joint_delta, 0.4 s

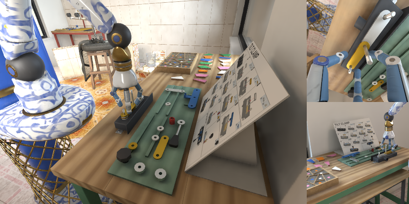R joints -1 17 15 124 -6 41 18, 407 92 918, -2 0 -100, 100 2 -2, 58, tips 0 -36 147, 32 19 147, -32 18 147. Torso joints 522. Base. Camera 704 -356 1246, -34 79 -52, 93 36 -6

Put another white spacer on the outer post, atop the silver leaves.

R501496501498502507498507t500491502i506503502m494504502 B500500500
